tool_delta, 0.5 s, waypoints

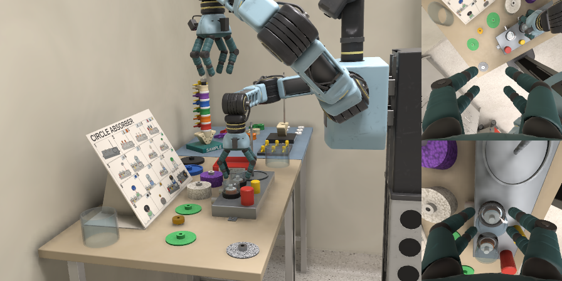R 62 425 1323, 0 100 0, 99 0 -16, 52, tips 19 -34 131, 19 34 131, -19 34 131, -19 -34 131. L 8 82 1112, -1 100 0, 75 0 66, 42, tips 19 29 131, 19 -29 131, -19 -29 131, -19 29 131. Base. Camera 506, -1 23 97, 100 5 0

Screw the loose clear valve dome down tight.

R500500500500500360501t500500500i500500500m500501500r500499500 L500500500500500500501t500500500i500500499m500500499r500500500 B500500500
